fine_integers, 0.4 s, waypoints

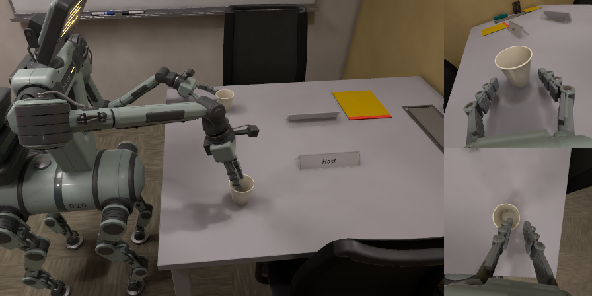R 611 -333 128, 29 2 -96, -16 -99 -6, 25. L 598 211 38, 88 -26 -40, -29 -96 0, 88. Camera 508 -999 802, 7 76 -64, 100 -9 0
61129,-33261,12809,-30577,2548,-4524,2496,59830,21092,3783,24782,-3635,16212,8820

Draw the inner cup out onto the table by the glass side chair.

56387,-32377,17877,-30577,2547,-4524,7040,53430,23087,8125,24799,-3633,16205,8819
